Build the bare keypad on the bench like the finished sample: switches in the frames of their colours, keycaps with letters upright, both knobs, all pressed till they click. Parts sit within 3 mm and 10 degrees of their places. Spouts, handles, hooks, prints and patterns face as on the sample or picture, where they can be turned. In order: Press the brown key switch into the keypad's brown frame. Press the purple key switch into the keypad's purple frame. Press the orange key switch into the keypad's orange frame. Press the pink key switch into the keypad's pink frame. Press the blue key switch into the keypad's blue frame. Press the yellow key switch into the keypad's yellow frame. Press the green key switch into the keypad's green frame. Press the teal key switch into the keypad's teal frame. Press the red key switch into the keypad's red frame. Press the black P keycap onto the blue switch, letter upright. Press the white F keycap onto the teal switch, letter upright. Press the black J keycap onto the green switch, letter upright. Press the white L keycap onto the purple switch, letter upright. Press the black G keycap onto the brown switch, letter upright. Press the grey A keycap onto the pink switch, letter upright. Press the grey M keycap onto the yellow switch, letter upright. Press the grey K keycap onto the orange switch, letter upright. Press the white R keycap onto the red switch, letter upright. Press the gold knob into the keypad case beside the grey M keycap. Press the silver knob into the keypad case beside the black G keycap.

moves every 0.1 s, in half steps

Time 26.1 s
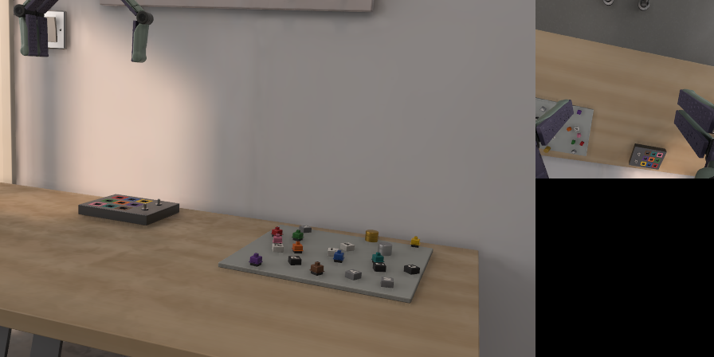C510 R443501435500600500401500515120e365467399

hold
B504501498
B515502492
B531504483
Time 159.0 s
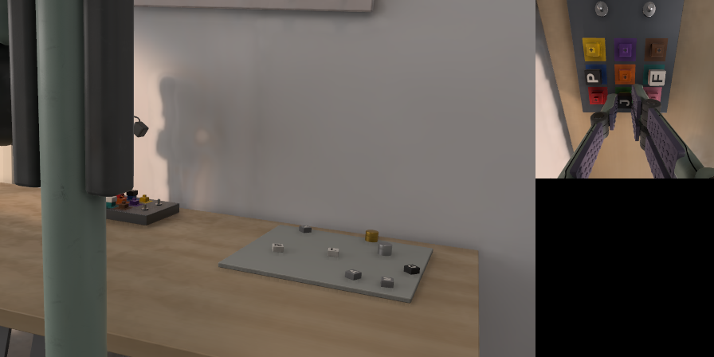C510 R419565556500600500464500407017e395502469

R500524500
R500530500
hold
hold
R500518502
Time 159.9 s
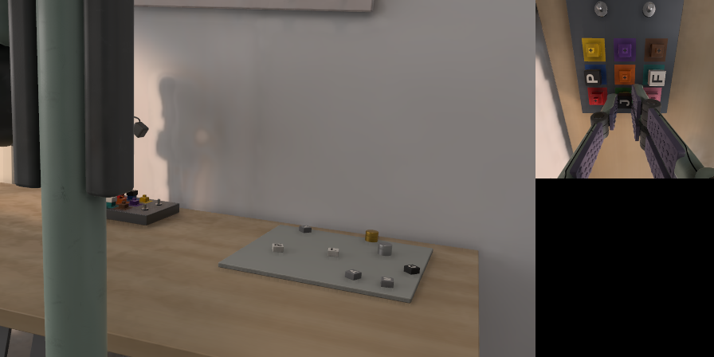C510 R419565556500600500464500407017e395502469

hold
hold
R500496500500500500510
R500496500500500500508
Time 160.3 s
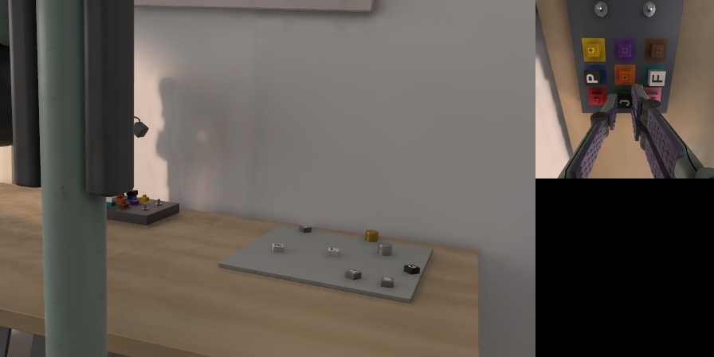C510 R419565556500600500464500407017e395502469

hold
hold
hold
hold
R500486500
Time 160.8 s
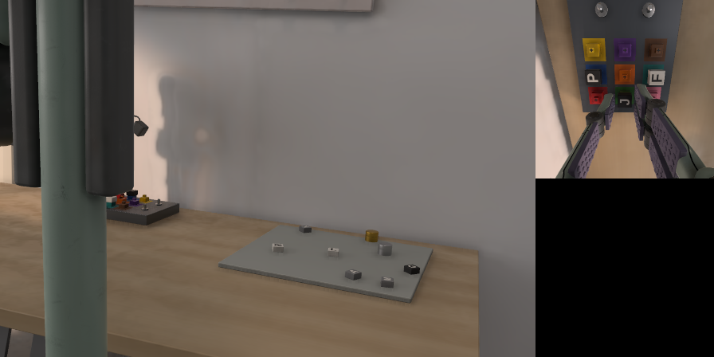C510 R419565556500600500464500407025e395502469

R502474500
R513466496
R526470485500498500500
R550480470500496500500
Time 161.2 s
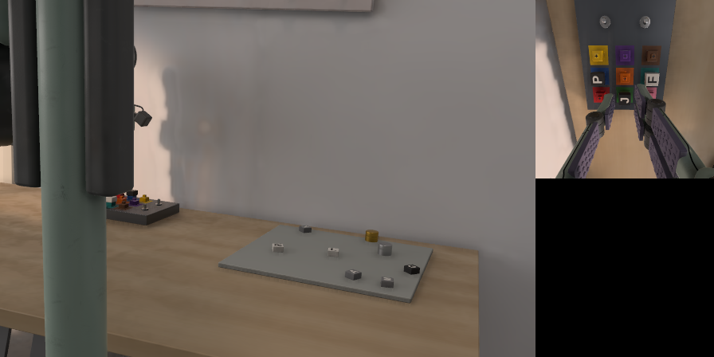C510 R422559555500600500465500406025e395499469

R572492459500496500500
R595500447500496500500
R608500441500496500500
R615500436500494500500
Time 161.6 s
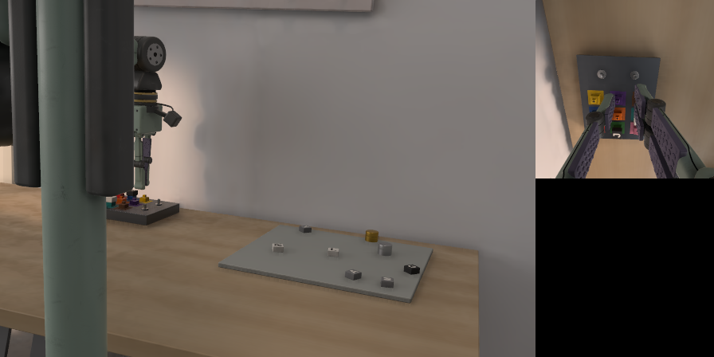C510 R437558546500600500467500406025e393496467

R615500436498494498500
R615500436498494498500
R615500436498494500500
R613500437e539500523
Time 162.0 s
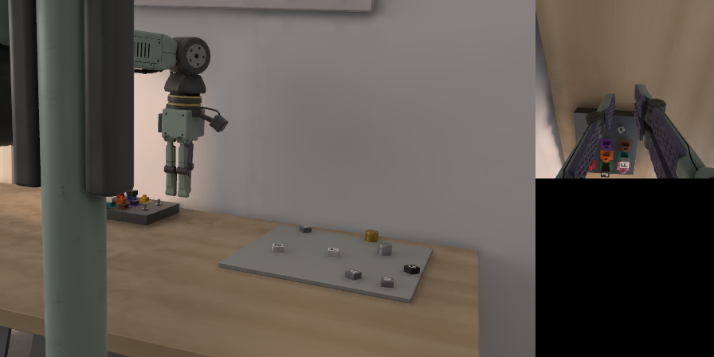C510 R463558531500600500472500404025e397494469

R617500436498496500500
R613500437500494498500
R615500438500494498500
R615500438500494498500
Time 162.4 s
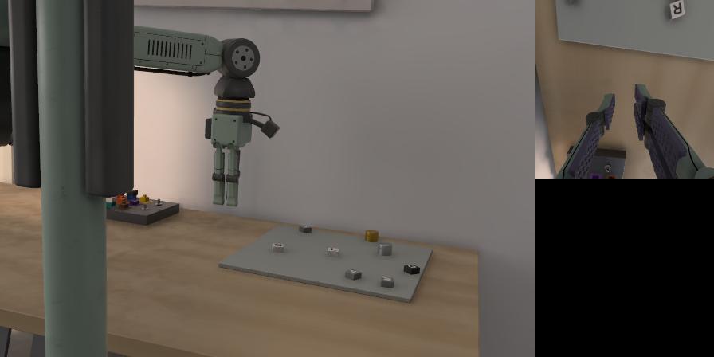C510 R484558520500600500475500403025e408494475

R613500437498494500500
R615500436498494500500
R611500437500496500500
R613502437500496498500
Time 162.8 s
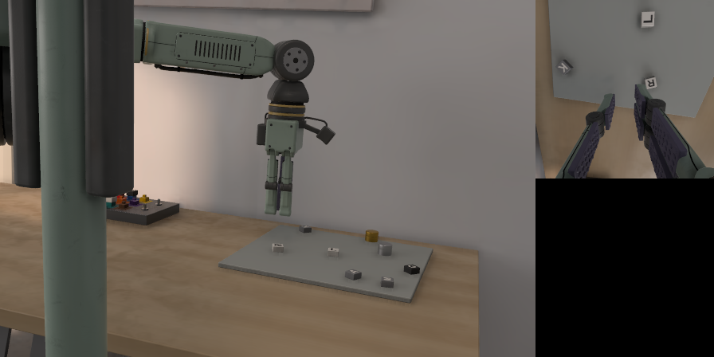C510 R510558505499600500479500402025e424492480

R604508442500496498500
R587522450500496498500
R565534464500496500500
R537534480
